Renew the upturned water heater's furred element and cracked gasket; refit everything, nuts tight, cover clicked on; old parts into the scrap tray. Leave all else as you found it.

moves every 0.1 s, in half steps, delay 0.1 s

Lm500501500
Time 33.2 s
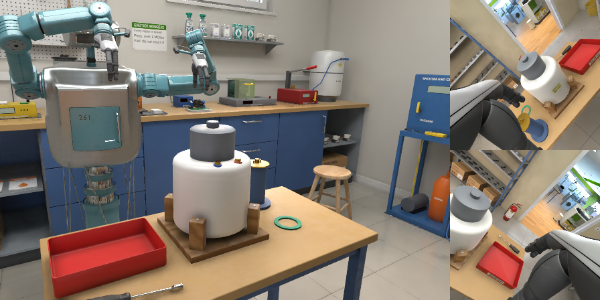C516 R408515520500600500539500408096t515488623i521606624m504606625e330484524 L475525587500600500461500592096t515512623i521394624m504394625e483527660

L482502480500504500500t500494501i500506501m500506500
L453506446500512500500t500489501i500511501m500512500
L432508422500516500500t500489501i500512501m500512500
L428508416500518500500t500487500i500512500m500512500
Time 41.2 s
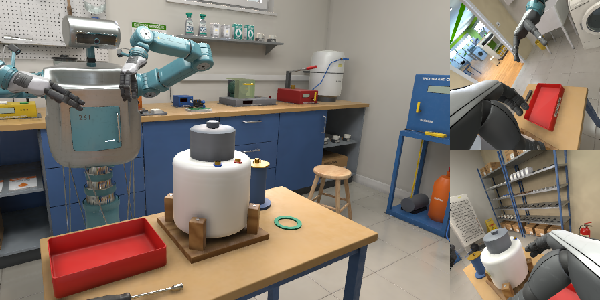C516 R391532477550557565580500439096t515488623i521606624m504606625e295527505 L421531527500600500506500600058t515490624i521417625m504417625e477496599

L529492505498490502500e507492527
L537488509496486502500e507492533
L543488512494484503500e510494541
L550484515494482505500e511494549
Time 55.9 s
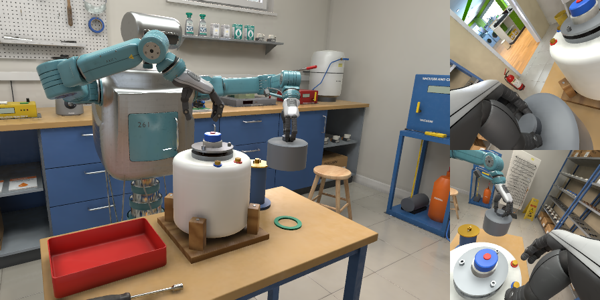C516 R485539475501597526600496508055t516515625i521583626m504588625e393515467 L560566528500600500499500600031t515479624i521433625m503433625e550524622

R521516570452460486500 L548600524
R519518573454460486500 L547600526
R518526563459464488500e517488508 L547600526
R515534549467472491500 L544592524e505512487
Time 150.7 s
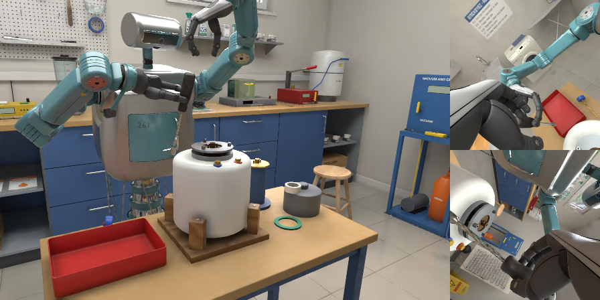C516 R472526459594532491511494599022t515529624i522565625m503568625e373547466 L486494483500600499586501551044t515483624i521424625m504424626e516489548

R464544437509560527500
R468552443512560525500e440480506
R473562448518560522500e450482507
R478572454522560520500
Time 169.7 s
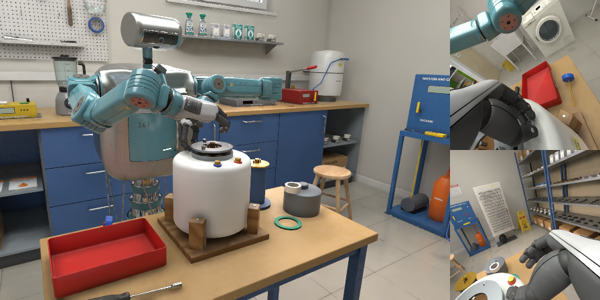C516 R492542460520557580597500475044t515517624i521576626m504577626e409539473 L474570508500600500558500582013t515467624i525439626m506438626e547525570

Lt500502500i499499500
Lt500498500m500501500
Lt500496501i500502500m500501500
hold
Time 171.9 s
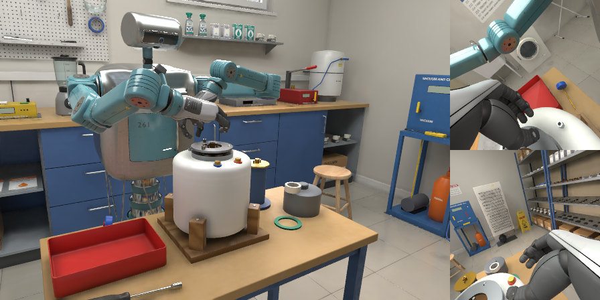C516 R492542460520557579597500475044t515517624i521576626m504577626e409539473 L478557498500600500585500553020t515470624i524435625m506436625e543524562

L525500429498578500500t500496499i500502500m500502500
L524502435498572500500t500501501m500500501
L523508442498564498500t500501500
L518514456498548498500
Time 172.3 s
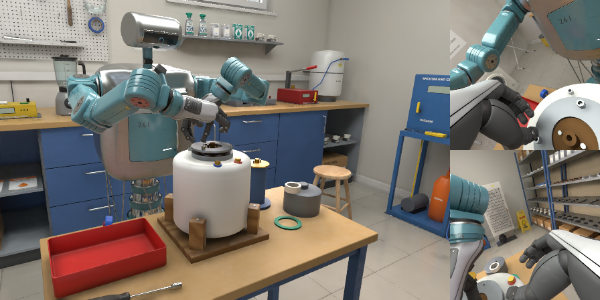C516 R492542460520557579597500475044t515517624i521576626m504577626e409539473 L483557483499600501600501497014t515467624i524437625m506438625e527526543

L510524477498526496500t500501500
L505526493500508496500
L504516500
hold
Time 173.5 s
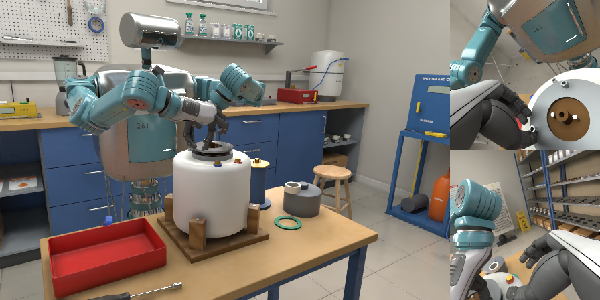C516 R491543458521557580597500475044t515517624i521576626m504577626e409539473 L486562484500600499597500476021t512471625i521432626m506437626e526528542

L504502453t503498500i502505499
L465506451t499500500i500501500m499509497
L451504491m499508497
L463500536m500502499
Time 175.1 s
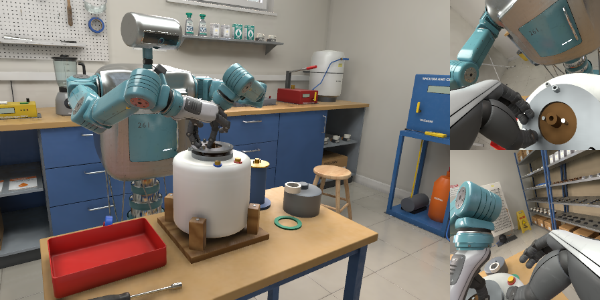C516 R492542460520557579597500475044t515517624i521576626m504577626e409539473 L488562487500600500597500475017t513470624i524438625m506438625e527528543

L495502444t502499500
L465502451t501500500
L453502492t499500500m499506498
L463500538m500502499
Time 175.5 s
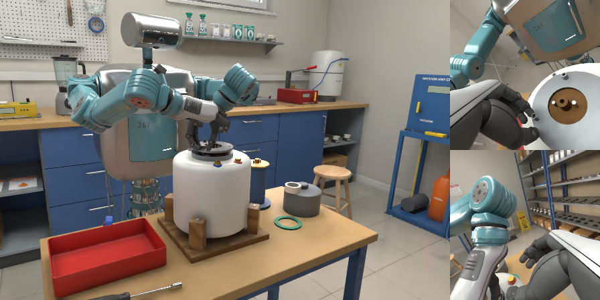C516 R492542459520557580597500475044t515517624i521576626m504577626e409539473 L485562478500600501597500475016t516468624i524437626m507437625e518526537

L503498556m500501500e559508545
L541500546t504499500m500499500
L549500507t509494500
L535500463t505497500m500499500
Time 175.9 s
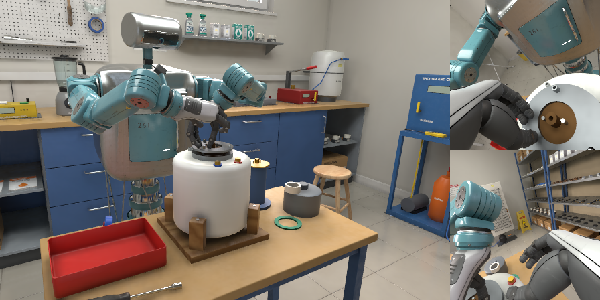C516 R492542460520557579597500475044t515517624i521576626m504577626e409539473 L488562487500600500597500475017t514470624i524438626m506438625e527528543

L495500444t501499500
L465502451m499508498
L453500492
L463498538m500501500e537508527
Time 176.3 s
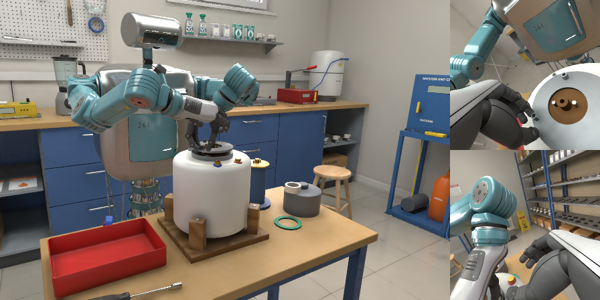C516 R492542459520557579597500475044t515517624i521576626m504577626e409539473 L485562478500600501597500475016t516468624i524437626m507437625e518526536

L503498556e559508545
L539500547e550504543
L549500505t509494500
L536500460
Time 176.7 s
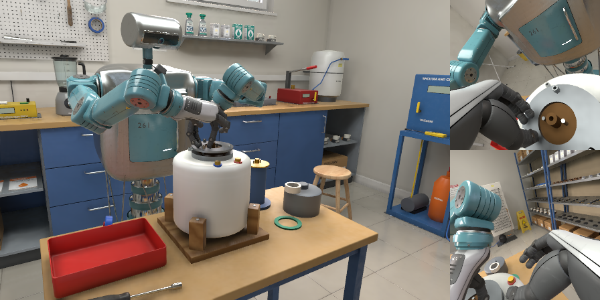C516 R492542460520557579597500475044t515517624i521576626m504577626e409539473 L488561487500600500597500475017t514470625i524438626m507438625e527528543

L495502444t501499500
L463502453m498508498
L453500492m499506498
L463500538m500501499
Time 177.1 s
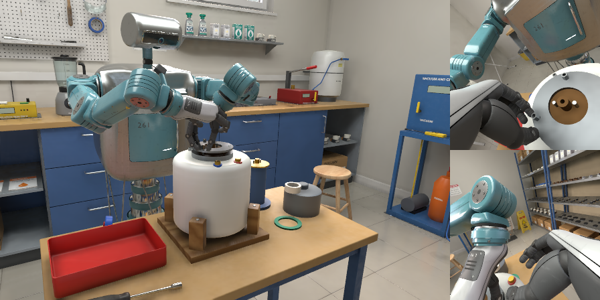C516 R492542459520557580597500475044t515517624i521576626m504577626e409539473 L485561478500600501597500475016t516468625i524437626m506437626e518526536

L503500556
L539500547e550504541
L549500507
L536498460t504497499m500500501
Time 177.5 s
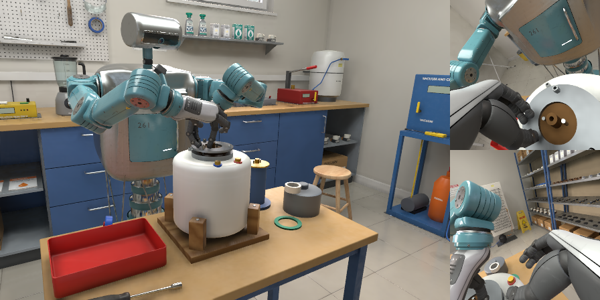C516 R492542460520557580597500475044t515517624i521576626m504577626e409539473 L488561487500600500597500475017t514470625i524438626m506438625e527528543

L497500444t501499500
L465502451
L453502492t499500500m499506498
L461500538t499500500m500501499
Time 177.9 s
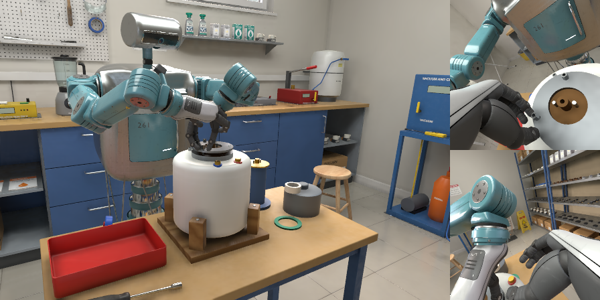C516 R492542459520557579597500475044t515517624i521576626m504577626e409539473 L485561478500600501597500475017t516469625i524437626m507437626e518526536

L503498556e559510545
L539500547e550502541
L549500507t508494500
L536500460t504497499
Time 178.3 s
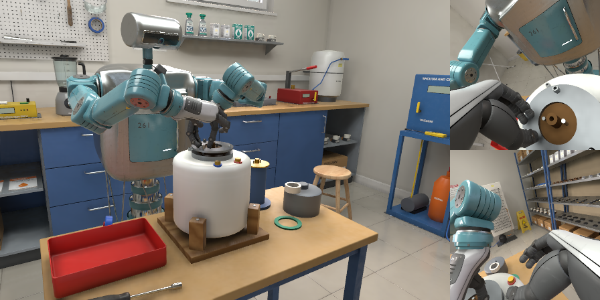C516 R492542460520557579597500475044t515517624i521576626m504577626e409539473 L488561487500600500597500475017t514470625i524438626m507438625e527528543

L497500444t501499500
L463502451m498508498
L453500494
L463498538m500501500
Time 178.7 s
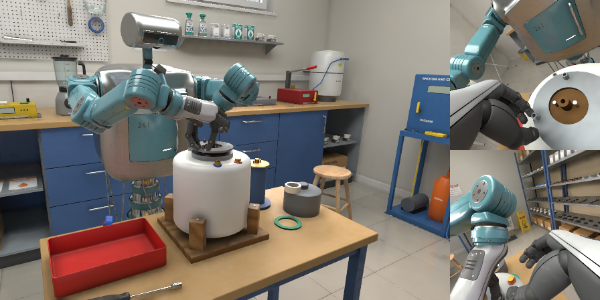C516 R492542459520557580597500475044t515517624i521576626m504577626e409539473 L485561478500600501597500475016t515468625i524437626m506437625e518526536

L503498556e559508547
L539500547
L549500507t508494499
L536500460
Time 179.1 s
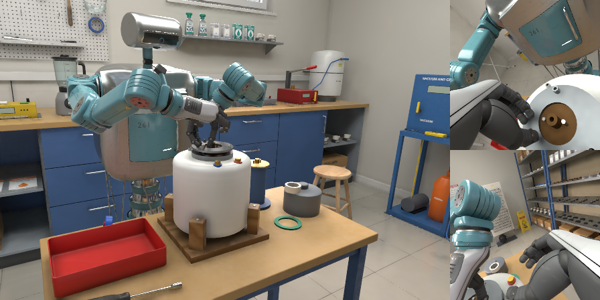C516 R492542460520557579597500475044t515517624i521576626m504577626e409539473 L488561487500600500597500475017t514470625i524438626m507438625e527528543

L496502442t501499500
L463502451
L449500491t500501500m499508497
L454500526m500503499
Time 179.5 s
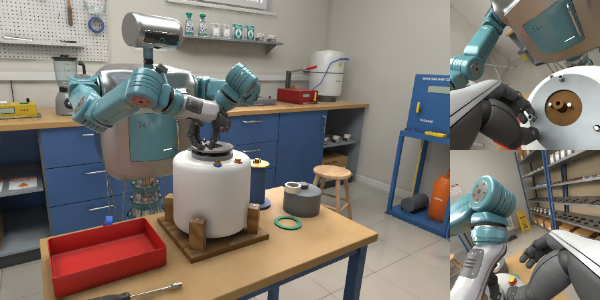C516 R492542460520557579597500475044t515517624i521576626m504577626e409539473 L486561479500600500597500475017t515468625i525436626m507437626e519526537

L501500552m500501500e556508541
L543498548m500499501
L551498507t508494500
L534500461t503497500m500499500
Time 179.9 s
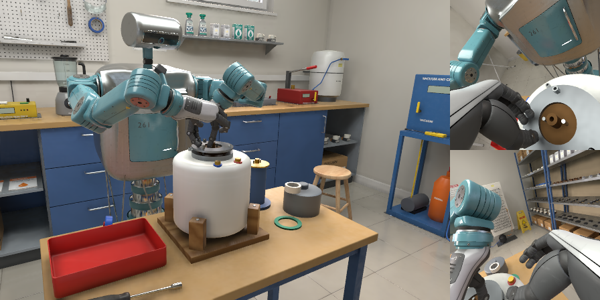C516 R492542460520557579597500475044t515517624i521576626m504577626e409539473 L488561487500600500597500475017t514470624i524438626m506438625e527528542

L494502442
L467502449m499508497
L467500465m499507498
L477502474m500502499
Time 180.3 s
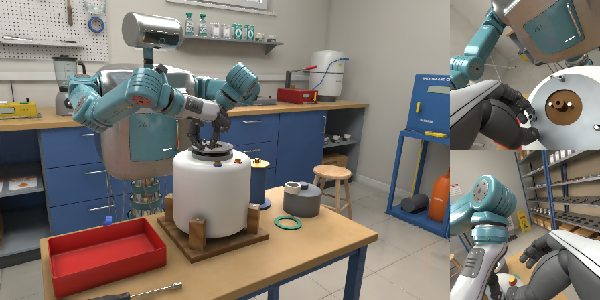C516 R492542461520557579597500475044t515517624i521576626m504577626e409539473 L486561479500600500597501474017t515469624i525436626m507437625e518526537

hold
L502498504
Lm500499501
L501500510
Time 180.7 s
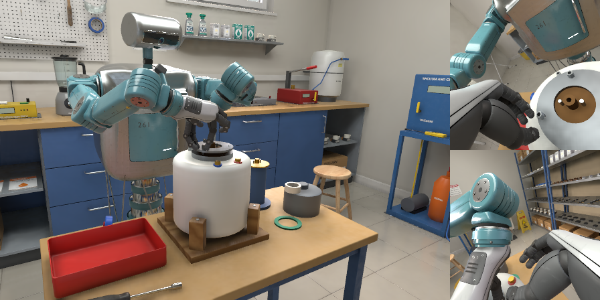C516 R492542460520557579597500475044t515517624i521576626m504577626e409539473 L485561477500600500597500475015t515469624i524438626m507439625e515526535

L505500534
L510500539500484500500e563508546
L512500523500458500500
L509500505500454502500t500495500i500505500m500506500
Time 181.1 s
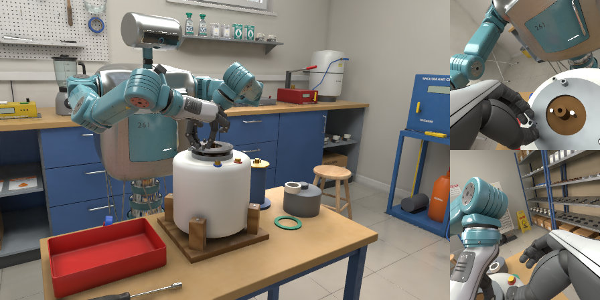C516 R492542460520557579597500475044t515517624i521576626m504577626e409539473 L486561482501600500599499483016t515469624i524438626m506438626e523527540

L502500500500474502500
L500500500t500495500i500506500m500506500
Lt500495500i500506500m500500499
Lt499495500i500506500
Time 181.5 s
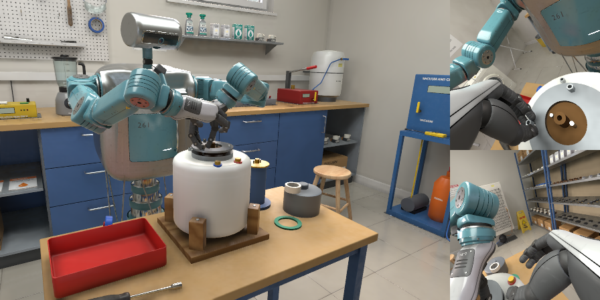C516 R492542459520557579597500475044t515517624i521576626m504577626e409539473 L487561483500600500600500500006t516464625i524443626m506443626e529528545

Lt499495500i500501500
L500500500500480500500t500499500i499503499m500501500
L500500500500448500500t501496498i499504498m500504499
L500498500500430500500t501492497i498507498m500506498
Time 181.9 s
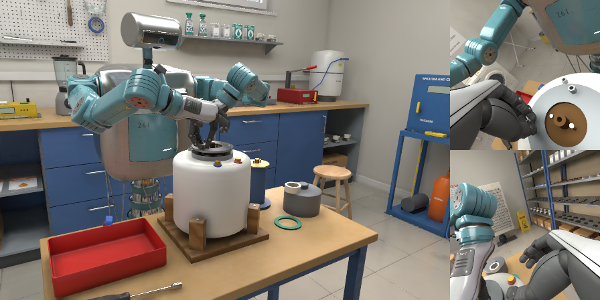C516 R492542459520557580597500475044t515517624i521576626m504577626e409539473 L487561483500600500599500511003t515461625i524445626m506441625e530528546

L500496500498432500500t501494497i499505498m500503498e539488549
L500490500498450500500t501494498m500503499
L500482500500476502500t502493497m499504498
L500480498t502492498m499506498
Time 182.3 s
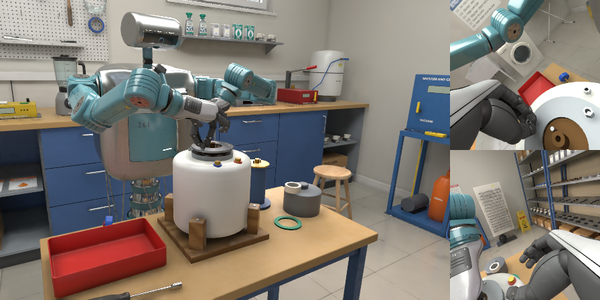C516 R492542460520557579597500475044t515517624i521576626m504577626e409539473 L487560483500600500587500550001t515461624i524448625m507441626e538527555

L502488498500500500500
Li499503499m500502499
hold
Lt501495498i499504499m500501500
Lm500501500
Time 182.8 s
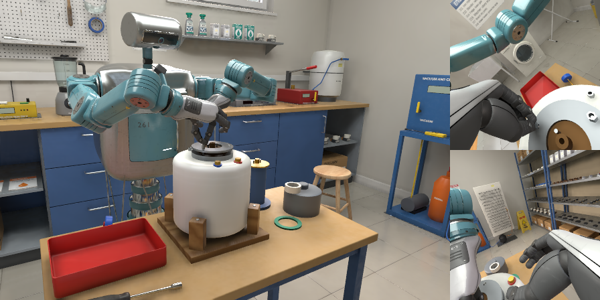C516 R492542459520557580597500475044t515517624i521576626m504577626e409539473 L487558483500600500586500551000t515456623i524448625m506446624e538526555

Lt500500499i500500499m500498500
Lt500508501i500494500m500494501
Lt500513501i501489500m500491501
hold
Lt500508501i500493501
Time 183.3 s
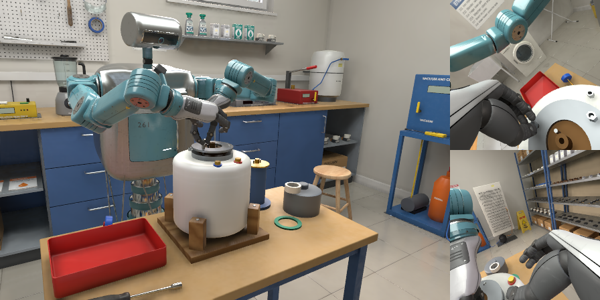C516 R492542460520557579597500475044t515517624i521576626m504577626e409539473 L487558483500600500586500551009t515464624i524442625m506440625e538526555

hold
hold
L498500498500504500500t500499500i500501500
L497500492500528500500
L494500484500556500500t500499500
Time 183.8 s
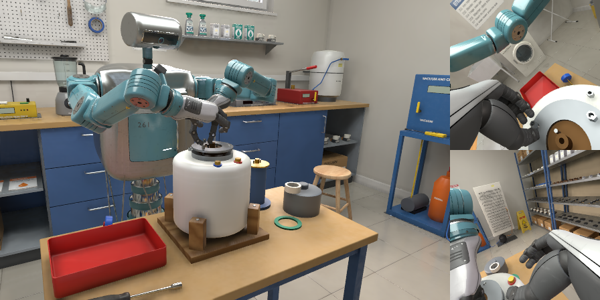C516 R492542460520557579597500475044t515517624i521576626m504577626e409539473 L487558483500600500587500550018t515470624i524437626m506437625e538526555

L492500479500570500500
L492500479500572500500
L494502482500568500500
L494504484498560500500
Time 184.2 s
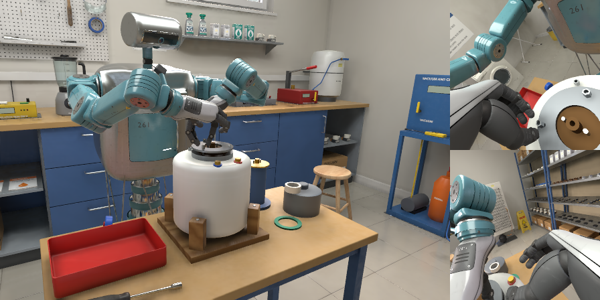C516 R492542459520557579597500475044t515517624i521576626m504577626e409539473 L486558479500600500600500507016t515469624i524438626m506437625e527527543

L497512488498540500500
L499518494500520498500
L502514498
hold
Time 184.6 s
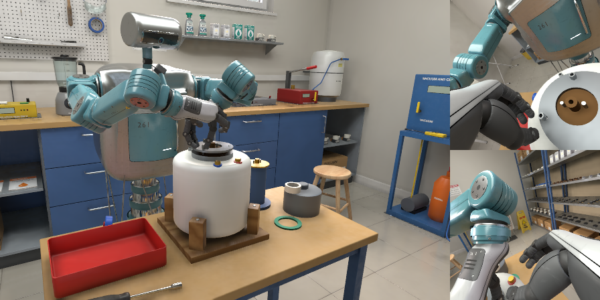C516 R492542459520557579597500475044t515517624i521576626m504577626e409539473 L485560477499600500597501476016t515469624i524438626m506437625e516526535

hold
L526500518e530498519
L544500538e556502537
L525502554
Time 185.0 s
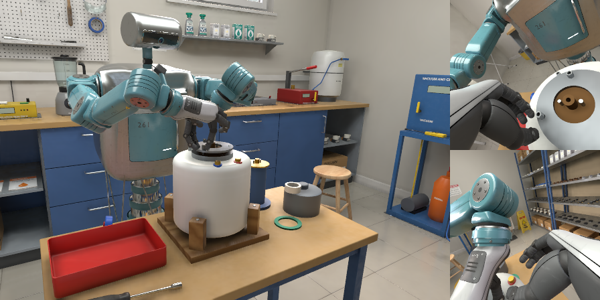C516 R492542459520557580597500475044t515517624i521576626m504577626e409539473 L486561478500600500597500475016t515469624i524438626m506437625e517526536

L491502557i499507498
L461502530i499505498m501501500
L451498487i500501500m501503500
L475502448
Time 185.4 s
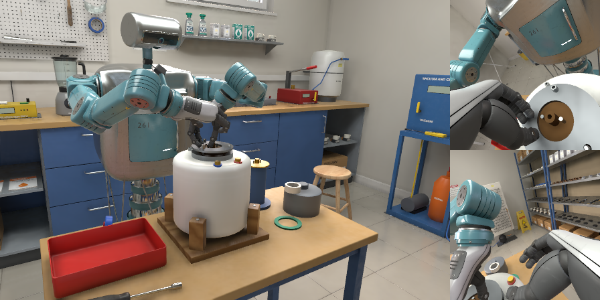C516 R492542460520557579597500475044t515517624i521576626m504577626e409539473 L486561487500600500597500476016t515469624i524438625m506437625e527528543

L514502440
L540502474t494496499
L548500520t497497500e532496523
L525498552t499499500
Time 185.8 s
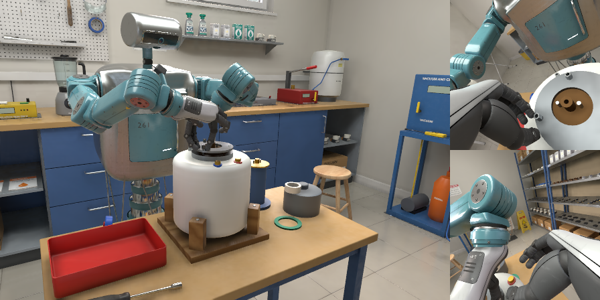C516 R492542459520557580597500475044t515517624i521576626m504577626e409539473 L486561478500600501597500475017t516470625i524438626m506438625e518527536

L494500559
L461502530i499504498
L451500487i499501500
L475500450
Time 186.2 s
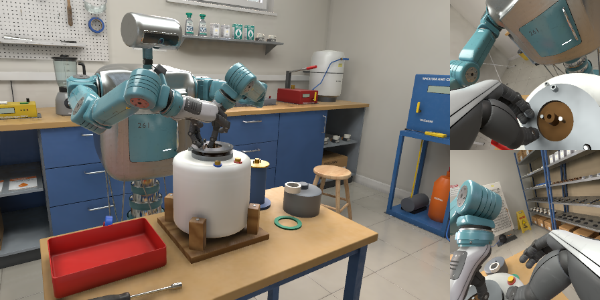C516 R492542460520557579597500475044t515517624i521576626m504577626e409539473 L486561487500600500597500476016t515469625i524438625m506437626e527528543

L510500439i500499500
L514500454t494496499
L506500483t497498499
Lt499499499
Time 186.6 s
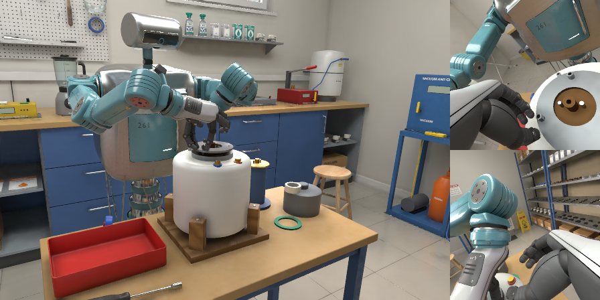C516 R492542459520557580597500475044t515517624i521576626m504577626e409539473 L485561477500600501597500476017t516470625i524438625m506438626e516526535

Lt499500500
hold
L491502515
L478502540e545508532
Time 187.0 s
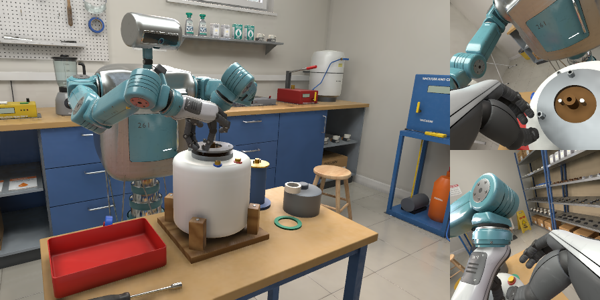C516 R492542459520557579597500475044t515517624i521576626m504577626e409539473 L485561477500600500597500475016t515469624i524438625m506438626e516526535

L489502555
L525500554
L547500528t507496500
L546498482t508494499
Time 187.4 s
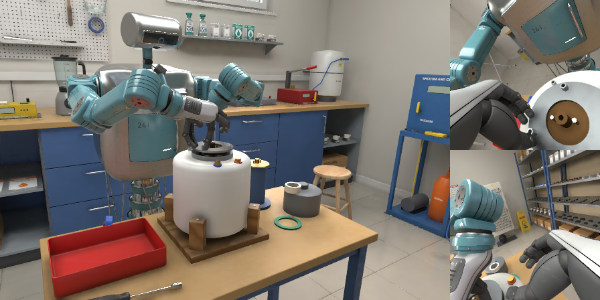C516 R492542459520557580597500475044t515517624i521576626m504577626e409539473 L485562485500600500597499475021t509473625i524438625m506438626e526528542

L517500448t502498500
L476502442
L457502472m499509497
L455500516i498505499m500503499
